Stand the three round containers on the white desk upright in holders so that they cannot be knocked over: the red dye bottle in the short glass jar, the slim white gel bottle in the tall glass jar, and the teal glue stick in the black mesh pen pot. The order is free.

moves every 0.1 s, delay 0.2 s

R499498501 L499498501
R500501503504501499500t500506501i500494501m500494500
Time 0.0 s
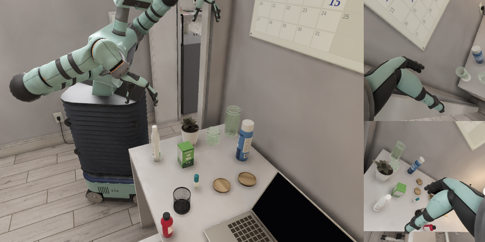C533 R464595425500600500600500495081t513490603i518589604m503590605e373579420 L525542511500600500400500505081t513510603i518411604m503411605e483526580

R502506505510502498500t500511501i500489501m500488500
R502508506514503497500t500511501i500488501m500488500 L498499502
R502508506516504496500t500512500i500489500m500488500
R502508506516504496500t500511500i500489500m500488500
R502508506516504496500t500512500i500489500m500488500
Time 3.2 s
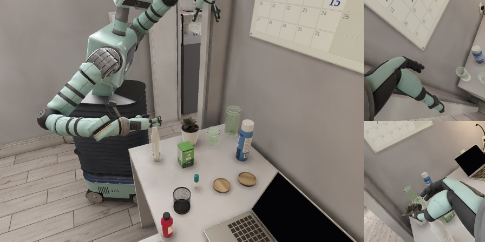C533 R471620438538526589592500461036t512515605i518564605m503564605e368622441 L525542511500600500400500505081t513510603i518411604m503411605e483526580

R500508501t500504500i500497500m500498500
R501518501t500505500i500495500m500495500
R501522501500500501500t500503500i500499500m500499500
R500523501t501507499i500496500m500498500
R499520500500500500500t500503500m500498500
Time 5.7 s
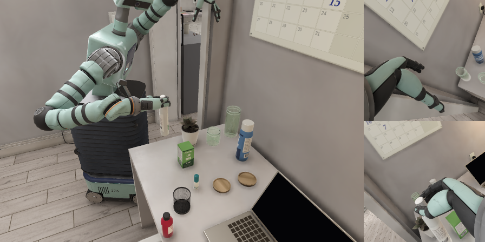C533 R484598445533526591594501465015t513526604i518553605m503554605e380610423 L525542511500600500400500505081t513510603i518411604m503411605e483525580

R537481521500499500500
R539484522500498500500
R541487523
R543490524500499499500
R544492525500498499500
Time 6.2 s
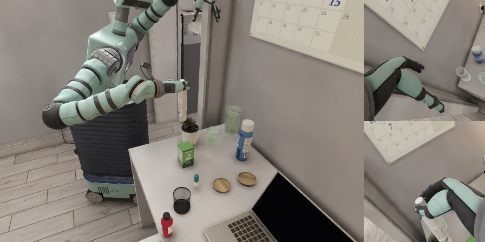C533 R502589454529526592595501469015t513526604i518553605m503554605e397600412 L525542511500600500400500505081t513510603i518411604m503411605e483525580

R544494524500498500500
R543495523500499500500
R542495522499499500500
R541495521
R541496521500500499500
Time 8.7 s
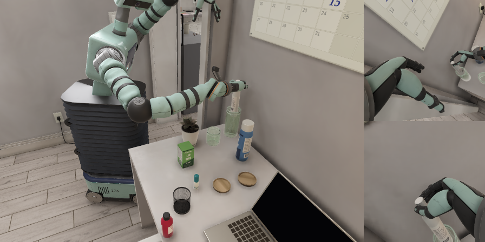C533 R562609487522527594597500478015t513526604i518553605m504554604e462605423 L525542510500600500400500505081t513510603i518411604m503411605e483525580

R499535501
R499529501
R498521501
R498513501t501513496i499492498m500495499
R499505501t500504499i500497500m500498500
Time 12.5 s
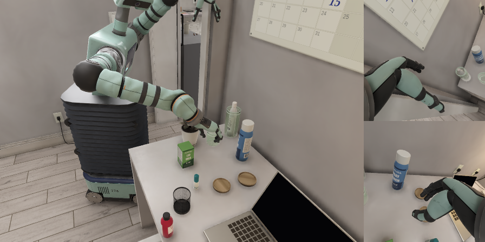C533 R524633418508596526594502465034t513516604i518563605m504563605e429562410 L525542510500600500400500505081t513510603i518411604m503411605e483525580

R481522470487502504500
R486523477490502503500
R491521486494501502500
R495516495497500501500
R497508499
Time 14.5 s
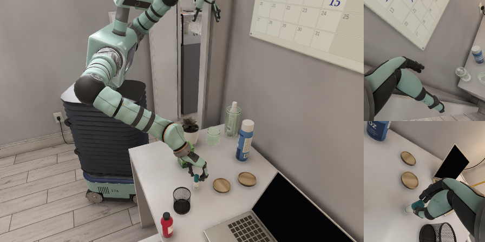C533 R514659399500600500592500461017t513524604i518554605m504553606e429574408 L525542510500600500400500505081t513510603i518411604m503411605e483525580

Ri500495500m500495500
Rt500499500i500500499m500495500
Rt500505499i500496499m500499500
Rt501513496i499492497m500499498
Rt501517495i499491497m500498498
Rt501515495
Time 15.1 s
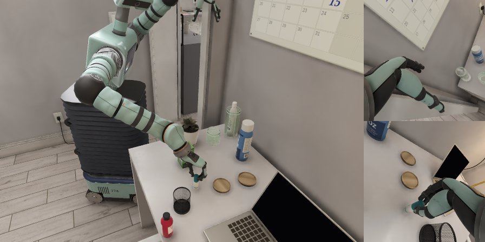C533 R514659399500600500592500461013t513525605i518551605m503550606e429574408 L525542510500600500400500505081t513510603i518411604m503411605e483525580

R499496502i500490497m500495498
R498488501
R498479500500501500500t501514496
R497468499500505500500i499489496
R496460496500509500500t502515495
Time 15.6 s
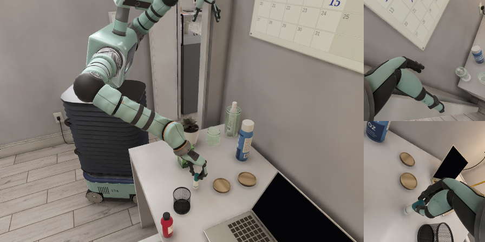C533 R513655399500600500592500460011t513527604i519551606m503550605e429570408 L525542510500600500400500505081t513510603i518411604m503411605e483525580

R491458491500511500500
R487459484500512500500t502516495
R482466475500513500500i499489496m501495498
R479475470500513500500
R479485470500511500500t502517494i499488495
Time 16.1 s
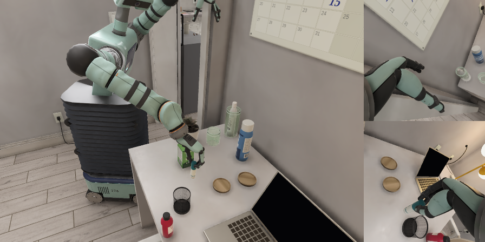C533 R508634391500600500581500442011t512527604i518550606m503550605e427550414 L525542511500600500400500505081t513510603i518411604m503411605e483525580

R481494474499508500500t503518493m500494497
R487502483499504500500t503519493i498487495
R493508492
R497506498500501501500
hold
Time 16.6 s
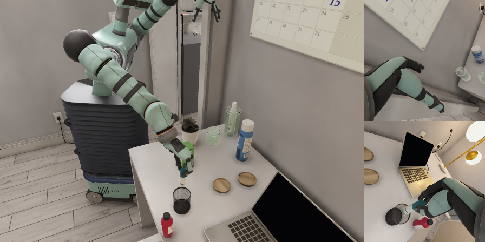C533 R500633379500600500573500432011t513527604i518550605m503550605e426545417 L525542510500600500400500505081t513510603i518411604m503411605e483525580

R499498501499500500500
hold
hold
R498508502501500498500
R498519502501500496500
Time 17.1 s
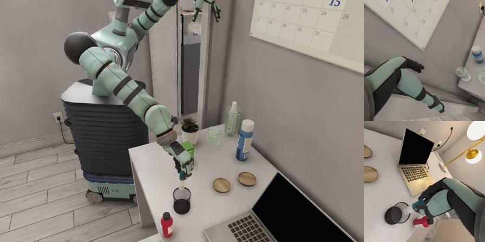C533 R500634379500600500573500432011t513527604i518551605m503550605e426546416 L525542511500600500400500505081t513510603i518411604m503411605e483525580

R499530502501500497500
R499537501500500498500
R498536501500500498500
R498530501
R499521502
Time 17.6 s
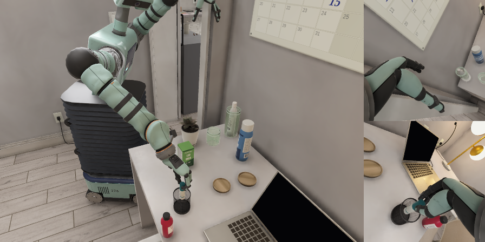C533 R500651379505600501573498432011t513527604i518551605m503550605e427559411 L525542510500600500400500505081t513510603i518411604m503411605e483525580

R499513502t502514495i499490496m500495498
R499506502t501505499i500496499m500498500
Rt500499500i500501500m500501500
Rt500499500m500502500
Rt500499500i500502500m500503500
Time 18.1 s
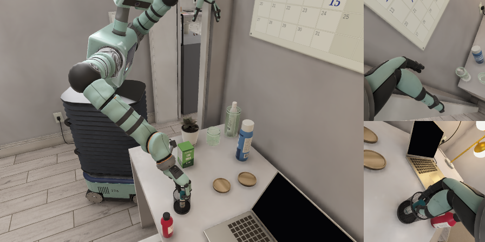C533 R500658379505600501573497432013t513526605i518551606m503550605e427565409 L525542511500600500400500505081t513510603i518411604m503411605e483525580

Rt500498500i500502500m500503500
Rt500496500i500504500m500506500
Rt500495500
Rt500494500m500507501
Rt500493500m500508502
R498499501t500492501m500508502
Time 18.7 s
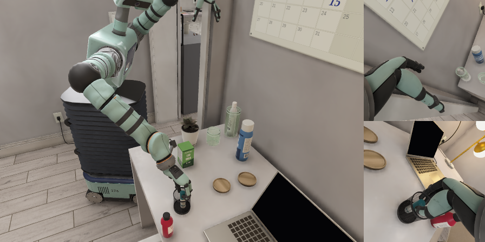C533 R500658379505600501573497432016t513526604i518556606m503551603e427565409 L525542511500600500400500505081t513510603i518411604m503411605e483525580

Rt500492501m500508502
Rt500492501m500507502
Rt500492501m500506502
hold
R498499501t500491501
R498491501m499506502
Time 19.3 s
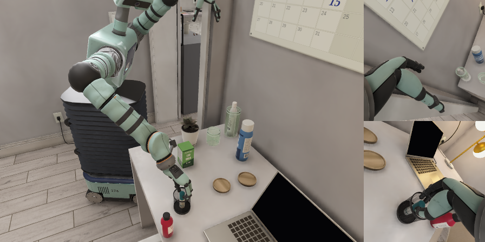C533 R500658379505600501573497432019t513524603i518556606m504555604e427565409 L525542511500600500400500505081t513510603i518411604m503411605e483525580

R498480501t500487502i500504500m499510502
R497468498500503501500t500485501i500508500m499513501
R494461493500507501500t500496500m500505499 L498498503
R490463483500510501500t500501500m501500499
R485469472500512502500t500505499
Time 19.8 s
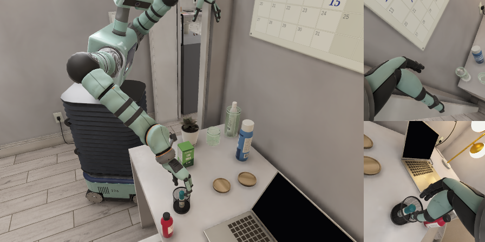C533 R500648378504600501570498429042t513510605i518561606m503567606e427558411 L525542510500600500400500505081t513510603i518411604m503411605e483525580

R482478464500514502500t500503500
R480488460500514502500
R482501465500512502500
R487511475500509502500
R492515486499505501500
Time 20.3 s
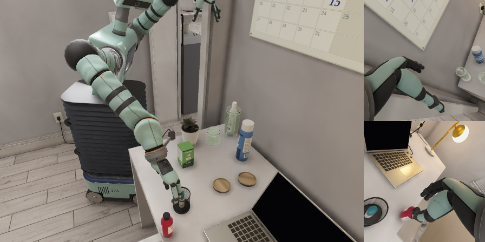C533 R490638358501600501550500413039t513513605i518564606m504565605e427552413 L525542511500600500400500505081t513510603i518411604m503411605e483525580

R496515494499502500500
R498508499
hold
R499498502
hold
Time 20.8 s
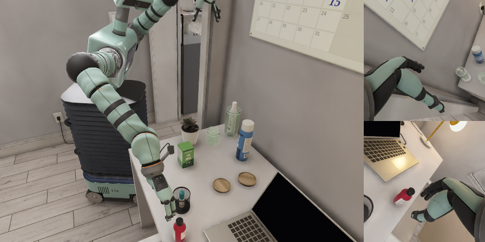C533 R488644354500600501546501411039t513514605i518564606m504565605e427559411 L525542511500600500400500505081t513510603i518411604m503411605e483525580

hold
R507498497500498500500
R516497493499495500500
R525497490499491500500
R530498488499489500500t500503500i500496500m500497500
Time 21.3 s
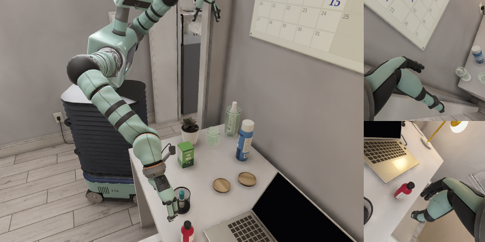C533 R492644352500600500549500413039t513514605i518564606m504565605e427563410 L525542511500600500400500505081t513510603i518411604m503411605e483525580

R526502489499492499500t500505500i500495500m500495500e517537496
R518507492499495499500t500502500i500498500m500498500
R509512497t500506499i500496499m500498499
R502517500t500502500i500496500m500498500
R499515501t500505500i500494500m500495500
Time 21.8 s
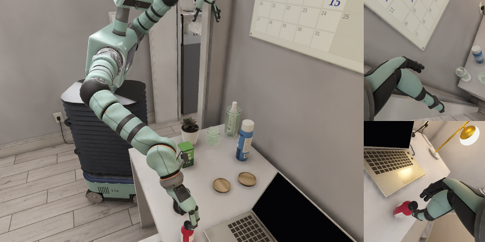C533 R504648347500600500560500420031t513517605i518560606m504562605e434579408 L525542511500600500400500505081t513510603i518411604m503411605e483525580

R499511501500500500500t500504500
R499505501t500505500i500495500m500495500
R499500502t500505500m500495500
hold
Rt500505498i500495498m500499499
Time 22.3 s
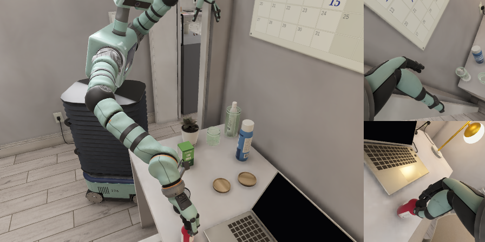C533 R504654347500600500560500420019t513523605i518554606m504555605e435583408 L525542511500600500400500505081t513510603i518411604m503411605e483525580

Rt501511497i499491497m500498499
Rt501512496i499491497m500498498
R499496501t501513496i499490497m500496499
R499488501
R499479503500499500500
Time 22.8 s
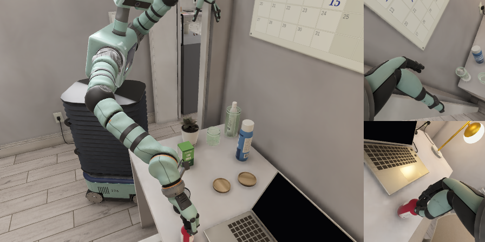C533 R504654347500600500560500420016t513525604i517553605m504554605e435583408 L525542511500600500400500505081t513510603i518411604m503411605e483525580

R502473509500496500500t502513496
R507471515500493500500t502514495i500489496m500496498
R513473525500490500500t502516495i500488496m500495498
R518477534500488500500t502517495i499487496
R521481540500486499500
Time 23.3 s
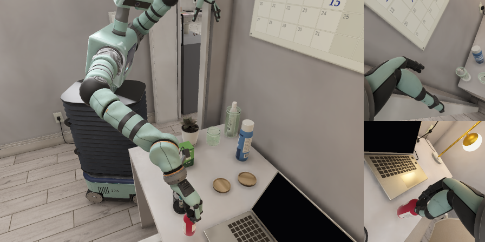C533 R508642353499600500568500426015t513525604i518552605m503554605e432574408 L525542511500600500400500505081t513510603i518411604m503411605e483525580

R523484543500484499500t502517494
R524487544501483500500
R524490545501482500500
R523491544500482500500
R521491543500483500500
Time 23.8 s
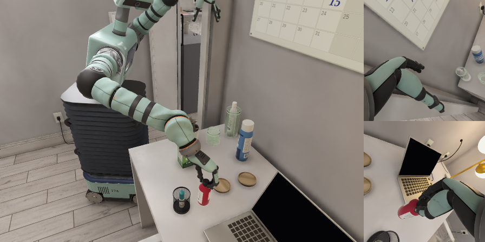C533 R521635376500600499587500450015t513525604i517552606m503554605e432570409 L525542511500600500400500505081t513510603i518411604m503411605e483525580

R518491543501483500500
R516492543501482499500
R514492543501482499500
R513492544501482500500
R511492545500482500500
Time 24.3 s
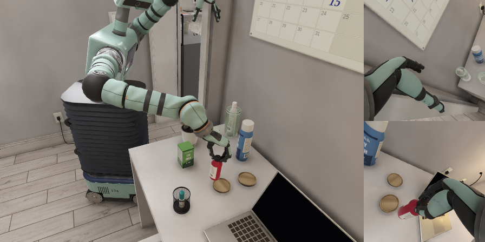C533 R531632397500600500598500478015t513525604i517552606m503554605e435572409 L525542511500600500400500505081t513510603i518411604m503411605e483525580

R509492545500483500500e512509502
R507491546501483500500e513507503
R505491547501482500500
R503491548500482499500
R501493549500483500500
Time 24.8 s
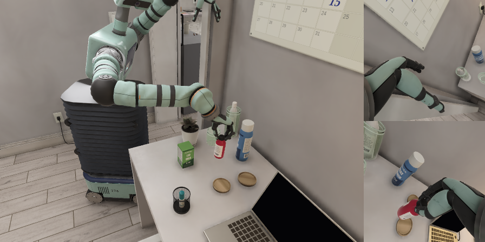C533 R537628424500600500599500516015t513525604i517552606m503554605e441576410 L525542511500600500400500505081t513510603i518411604m503411605e483524580

R500492550501483500500
R499492551501483500500
R499493552500484500500
R499494551500485500500
R498498547501488500500
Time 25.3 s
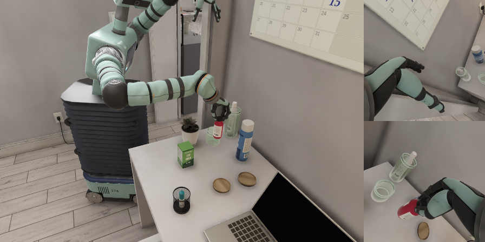C533 R538625452500600499589500546015t513525604i517552606m503554605e450582413 L525542511500600500400500505081t513510603i518411604m503411605e483525580

R498502540501490500500i500486495
R499506528501494500500
R499509516500497500500
R499505507
hold
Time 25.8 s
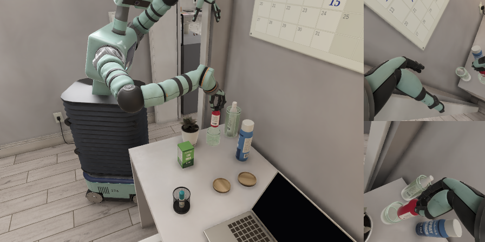C533 R538628470500600500580500560015t513526604i518552606m503554605e458588417 L525542511500600500400500505081t513510603i518411604m503411605e483525580

hold
R498508500502500499500
R498519501503500499500
R498530500503500499500
R498537500502500499500
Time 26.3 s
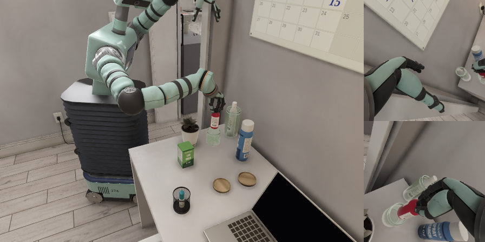C533 R537631471501600502580498560015t513526604i518552606m503554605e457589417 L525542511500600500400500505081t513510603i518411604m503411605e483525580

R498535501
R499529502
R499521501
R499513501t501512496i499490496m500496498
R499506501t500504499i500496499m500499500
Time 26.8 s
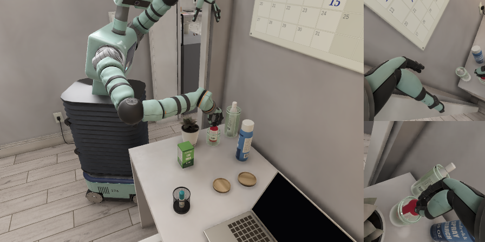C533 R537651471501600504580496560015t513526604i518552606m503554605e455600418 L525542511500600500400500505081t513510603i518411604m503411605e483525580

Rt500499500i500501500m500501500
Ri500502500m500502500
Rt501499500i500502500m500502500
R499499500t501498500i500502500m500503500
Rt500495500i500507500m500505500
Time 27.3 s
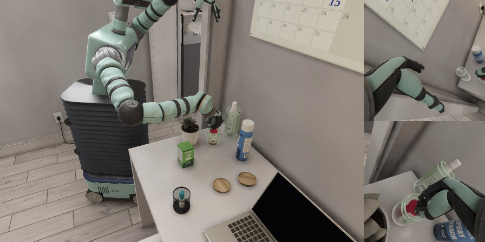C533 R537653471501600504580496560019t512523604i518554606m503555605e455601419 L525542511500600500400500505081t513510603i518411604m503411605e483525580

R499498501t500495500
Rt500497500
hold
Ri499500499
hold
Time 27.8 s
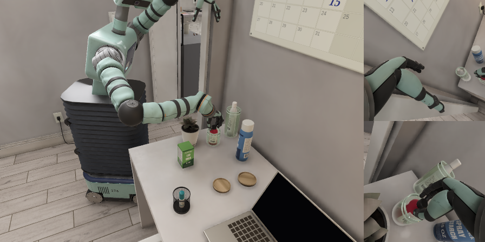C533 R537653471501600504580496560029t512519604i518560605m503560605e455601419 L525542511500600500400500505081t513510603i518411604m503411605e483525580

Ri500499500
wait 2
R499489501
R498480501t500496501i500504500m500503501
R495473501t500491501i500509500m500509501
R489469502t500487500i500513500m500512500
R480466503
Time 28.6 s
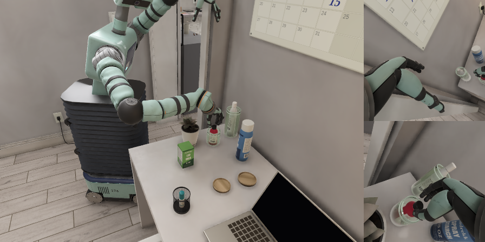C533 R536646471502600504580496560035t512516605i518563606m503563606e455597417 L525542511500600500400500505081t513510603i518411604m503411605e483525580

R473464503
R471467503
R473472504
R479479503
R486485502
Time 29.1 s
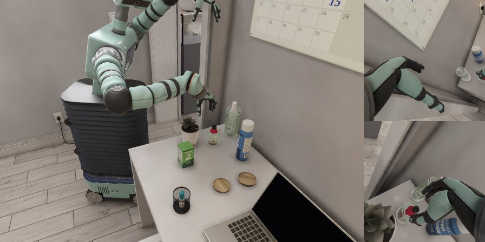C533 R523629472502600504580496560055t512506604i518573606m503573605e446583411 L525542511500600500400500505081t513510603i518411604m503411605e483525580

R493492501
R497497501
hold
hold
hold
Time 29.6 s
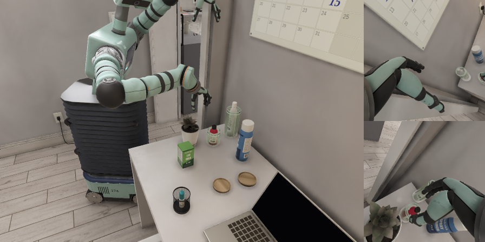C533 R520625472502600504580496560055t512505604i518573606m503573605e444579411 L525542511500600500400500505081t513510603i518411604m503411605e483525580

hold
hold
hold
hold
hold
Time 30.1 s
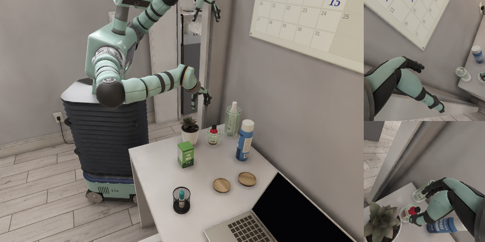C533 R520625472501600504580496560055t512505604i518573606m503573605e444579411 L525542511500600500400500505081t513510603i518411604m503411605e483525580

done
